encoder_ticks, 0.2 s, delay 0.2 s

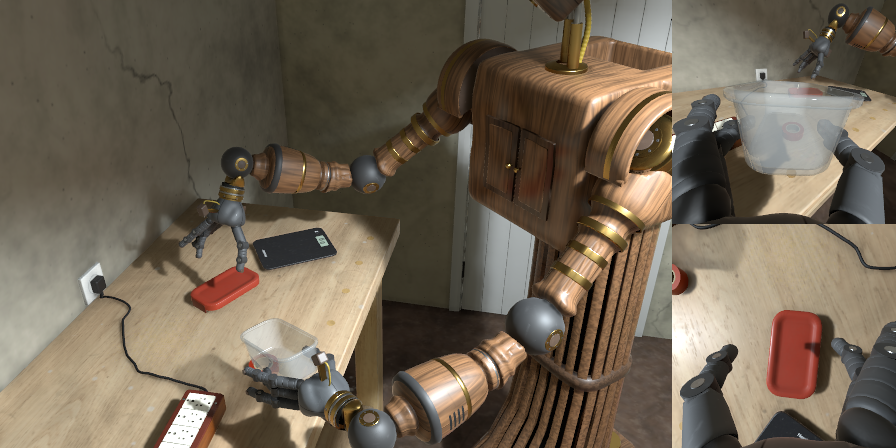R joints 31 30 78 43 -89 57, 676 -414 121, 40 23 -89, 50 -87 0, 111, tips 0 -65 145, 23 103 129, 0 64 147, -23 102 129. L joints 38 2 46 89 -81 -7, 696 30 141, 18 -98 -6, -98 -18 -3, 69, tips 0 48 145, 23 -78 145, 0 -39 146, -23 -78 145. Torso joints 910. Camera 1007 866 936, -39 -77 -50, -88 47 -4
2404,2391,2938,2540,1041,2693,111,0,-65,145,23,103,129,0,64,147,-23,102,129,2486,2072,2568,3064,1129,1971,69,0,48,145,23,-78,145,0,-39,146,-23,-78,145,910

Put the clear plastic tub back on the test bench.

2447,2307,2971,2548,951,2569,111,0,-65,145,23,103,129,0,64,147,-23,102,129,2484,2072,2573,3064,1129,1973,55,0,18,141,23,-78,145,0,2,133,-23,-78,145,910
